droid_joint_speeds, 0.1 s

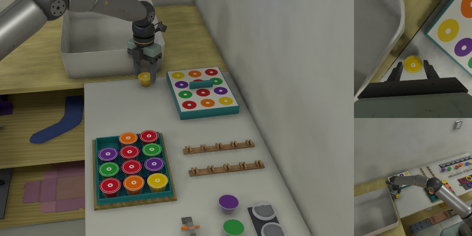R joints -31 60 9 60 -9 60 -4, 588 400 40, 0 0 -100, 70 -71 0, 56. Torso joints 500. Camera 471 -909 843, 14 79 -60, 99 -17 1

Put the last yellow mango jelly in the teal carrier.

[0.00, 0.00, 0.00, 0.00, 0.00, 0.00, 0.00, 0.52, 0.000]
